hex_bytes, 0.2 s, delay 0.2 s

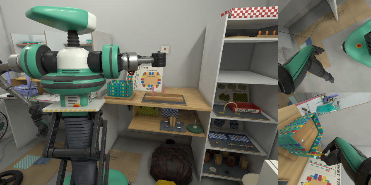R -72 256 1411, 10 80 59, -97 -6 24, 0, tips 15 38 124, 16 55 125, 6 45 63, -11 43 56, -22 41 51. L -722 642 934, 0 87 -50, 2 -50 -86, 96, tips 15 12 123, 21 -106 124, 4 -106 125, -13 -107 122, -28 -104 102. Base. Camera 1281, 0 30 95, 100 0 0

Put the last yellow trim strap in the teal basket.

8A27FE8E1800800800FFF800800800800800800800800800800800800800800800800800800800800800000800800800800800800800800800800800800800800800800800800
